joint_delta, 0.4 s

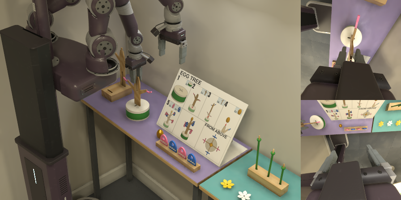R joints 31 2 14 124 0 41 -31, 303 -335 1265, 0 0 -100, 0 -100 0, 94. L joints -31 56 20 85 -1 18 118, 416 -23 990, 0 0 -100, 100 -6 0, 30. Torso joints 946. Base. Camera -990 -1382 2130, 62 56 -54, 67 -74 0

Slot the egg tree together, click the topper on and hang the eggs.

R500500500500500500500500 L506424493548501535490500 B500500500
